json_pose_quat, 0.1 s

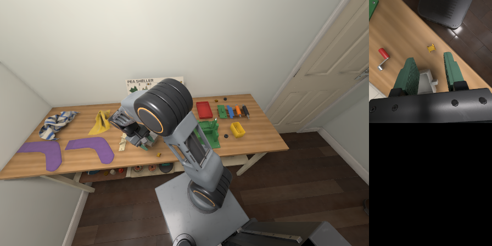R 377 153 193, -30 -31 -90, -51 85 -12, 42. Base. Camera 7 131 756, 56 -29 -78, -46 -89 0
{"arm": {"position": [0.377, 0.153, 0.193], "rotation": [0.189, 0.245, -0.944, 0.114], "gripper": 0.042}, "base": [0.000, 0.000, 0.000]}

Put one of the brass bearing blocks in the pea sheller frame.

{"arm": {"position": [0.380, 0.139, 0.142], "rotation": [0.236, 0.295, -0.918, 0.125]}}
